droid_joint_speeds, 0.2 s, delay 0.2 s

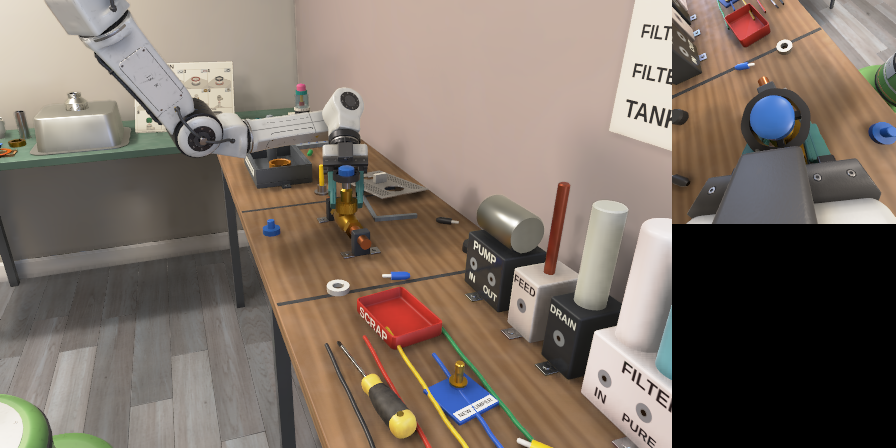R joints -41 30 34 64 -57 -110 113, 781 -5 80, -24 -67 -71, -94 34 0, 45. Torso joints 562. Camera 408 -967 497, 31 86 -41, 94 -35 -1

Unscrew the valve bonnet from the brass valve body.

[-0.29, -0.67, -0.25, 0.87, 0.20, 0.47, -0.91, 0.63, 0.000]
